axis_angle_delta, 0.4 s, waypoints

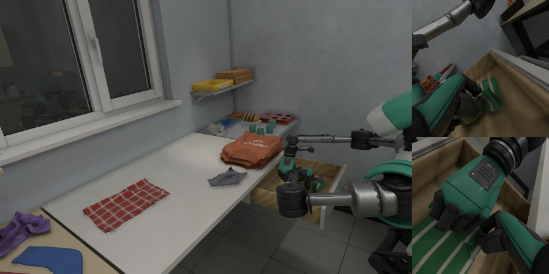R 628 -53 714, 10 -34 -93, -20 91 -35, 0, tips 17 43 123, 21 59 125, 4 56 125, -13 51 122, -27 53 109. L 531 -68 714, 8 -36 -93, -19 91 -36, 0, tips 17 -44 121, 20 -59 125, 4 -58 125, -13 -53 122, -28 -54 109. Base. Camera -36 1013 1442, 74 -58 -35, -64 -76 -9

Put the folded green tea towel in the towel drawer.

right position: -0.5 2.0 -3.0; rotation: -0.98 -0.19 0.01 2.3; thumb: 0.1 2.3 -1.1; index: 0.0 -1.6 -0.6; middle: 0.0 -0.8 -0.4; ring: 0.0 0.1 0.0; little: 0.0 0.0 0.0
left position: -0.5 1.9 -3.1; rotation: -0.92 -0.39 -0.03 1.7; thumb: 0.2 -1.9 -0.9; index: 0.0 1.5 -0.6; middle: 0.0 0.8 -0.4; ring: 0.0 -0.1 0.0; little: 0.0 0.0 0.0
base: 0.0 0.0 0.0
